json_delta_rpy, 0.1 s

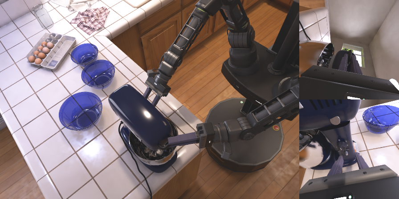R 660 -252 124, 71 2 -71, 3 -100 1, 44. L 734 16 288, 85 -52 -1, 0 -1 100, 13. Camera 935 270 1078, -27 -47 -84, -77 63 -11

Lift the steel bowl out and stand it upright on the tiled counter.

{"right": {"position": {"x": -3.0, "y": 8.6, "z": 9.3}, "rotation": {"roll": -0.8, "pitch": 0.5, "yaw": 3.8}}, "left": {"position": {"x": 0.6, "y": -6.7, "z": 16.6}, "rotation": {"roll": 3.8, "pitch": 0.4, "yaw": -0.1}, "grip": 0.00}}
